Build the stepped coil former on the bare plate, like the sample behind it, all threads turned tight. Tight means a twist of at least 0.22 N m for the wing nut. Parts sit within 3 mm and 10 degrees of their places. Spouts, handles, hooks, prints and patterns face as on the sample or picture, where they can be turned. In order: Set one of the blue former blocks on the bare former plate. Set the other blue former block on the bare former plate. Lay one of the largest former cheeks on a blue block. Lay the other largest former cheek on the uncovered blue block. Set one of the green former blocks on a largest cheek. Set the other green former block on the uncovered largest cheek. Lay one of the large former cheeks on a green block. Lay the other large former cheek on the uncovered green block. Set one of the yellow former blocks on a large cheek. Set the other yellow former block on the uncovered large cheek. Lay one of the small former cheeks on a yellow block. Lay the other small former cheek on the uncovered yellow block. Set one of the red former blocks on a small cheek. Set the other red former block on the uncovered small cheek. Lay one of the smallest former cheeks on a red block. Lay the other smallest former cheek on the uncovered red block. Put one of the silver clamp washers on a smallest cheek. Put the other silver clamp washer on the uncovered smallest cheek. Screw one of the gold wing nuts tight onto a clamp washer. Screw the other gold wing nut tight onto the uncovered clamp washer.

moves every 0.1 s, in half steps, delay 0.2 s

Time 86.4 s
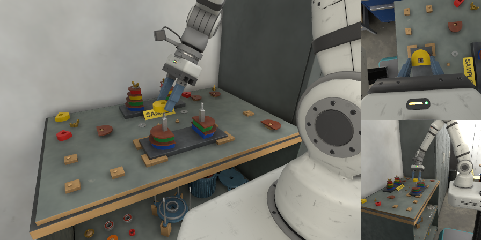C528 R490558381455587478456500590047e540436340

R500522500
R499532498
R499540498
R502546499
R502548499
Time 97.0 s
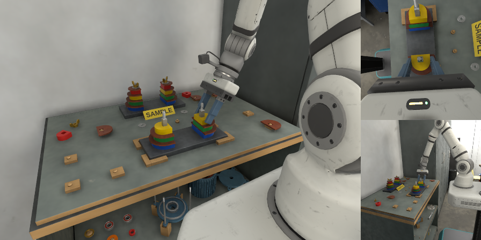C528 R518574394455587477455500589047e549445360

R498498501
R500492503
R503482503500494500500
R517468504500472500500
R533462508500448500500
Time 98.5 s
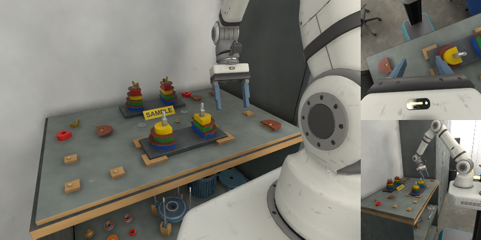C528 R545569401517587453406500466078e544450367

R560520515502406499500
R558520516503408500500
R559522513501408502500
R559524513500410500500
R556524513500414500500
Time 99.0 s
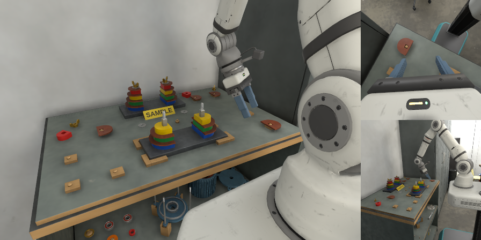C528 R559573405545587478456500410078e543448364

R549522511501422502500
R538518507501436502500
R528516505501452502500
R520512504500468500500
R513508502500482500500
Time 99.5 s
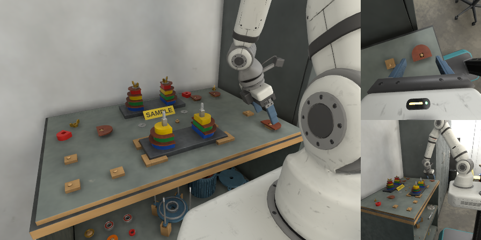C528 R573580408547587516532500405078e550445360

R506506500500492500500
R503504500500496500500
hold
hold
hold
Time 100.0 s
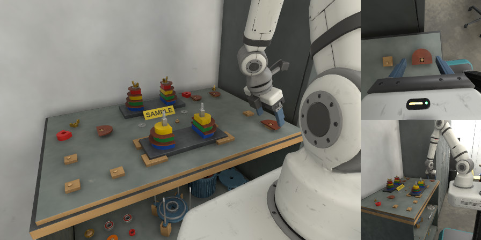C528 R576582408544587522544500410078e551445361

R502502499
R502506499
R503514497502498499500
R502522499
R502524499
R500522500
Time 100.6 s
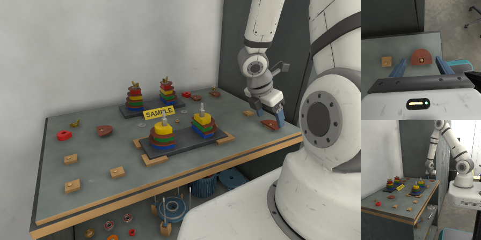C528 R576584408545587523545500411078e551447363

R500514500
R500506500
hold
hold
R500500500500500500473
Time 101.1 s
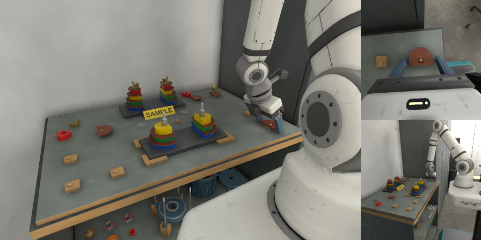C528 R576588408545587523545500411078e551449366

hold
hold
hold
hold
hold
R500496500
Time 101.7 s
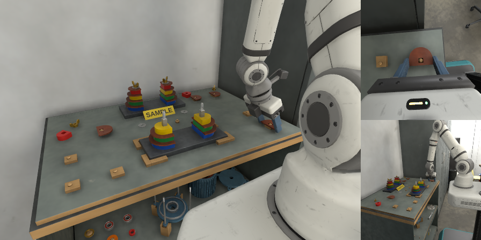C528 R576588408545587523545500411061e551449367

R499490498500502500500
R492478497500510500500
R479466494500524500500
R462454490500540500500
R446448483500558500500
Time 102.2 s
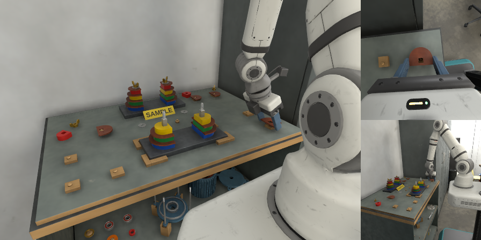C528 R574583407546587519537500407061e550447363

R432446479500570500500
R423448474498580501500
R418450472498586501500
R417452471498588501500
R418456472499588498500
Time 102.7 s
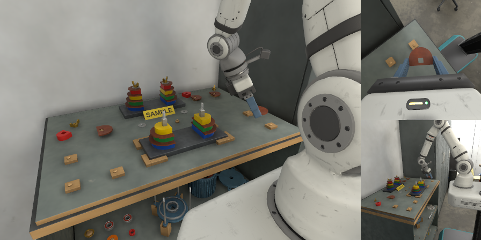C528 R556570402548587488474501403061e541444357

R418458472499588498500
R418462472500588500500
R418464472500590500500
R418466472498590501500
R418468475498590501500
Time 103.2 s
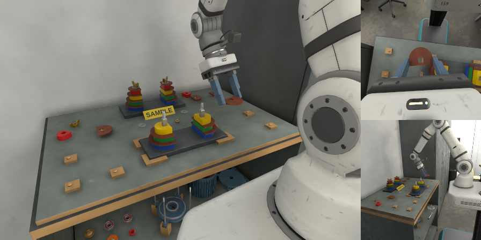C528 R534559395524587457413501451061e539444356

R418470475499590498500
R418474472499592498500
R417480471500592500500
R418486472500592500500
R420494474499588498500
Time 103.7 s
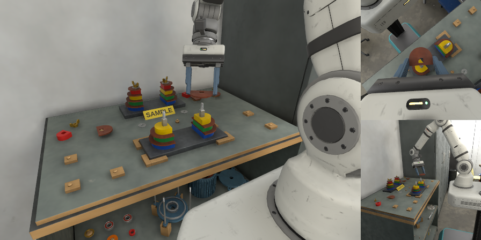C528 R512552388485587453405500530061e541440349

R424504476499584498500
R436516478500574500500
R450528482500560500500
R466536487500542500500
R482536494502524499500
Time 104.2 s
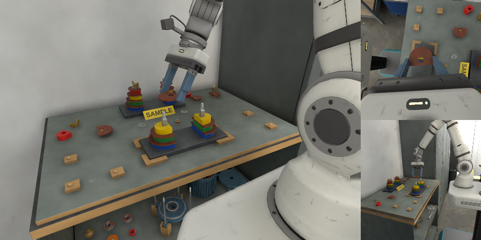C528 R493554382458587473446500584061e541436340

R495528497
R499516498500502500500
hold
hold
hold
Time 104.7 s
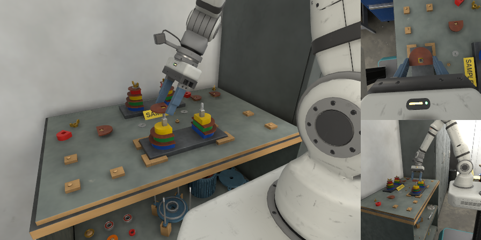C528 R490560381455587478456500590061e539437341

hold
R502504499
R502510499
R502520499500498500500
R500528500
R500532500
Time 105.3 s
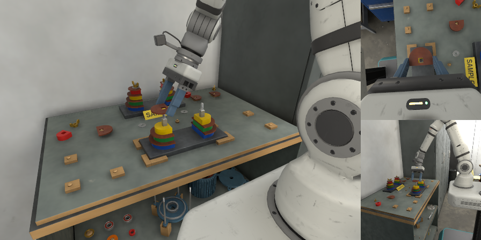C528 R490561381455587478455500589061e539437343

R500532500
R502534499
R500534500
R500526500
R501514502
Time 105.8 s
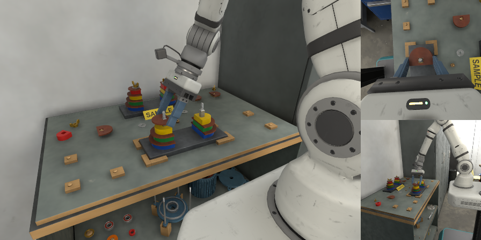C528 R490570381456587477455500589061e535441350

hold
hold
R502504499499500498517
hold
hold
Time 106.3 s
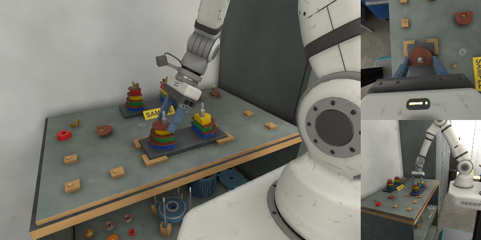C528 R490572381455587478455499589061e535442351

hold
hold
hold
R498496501
R498490501
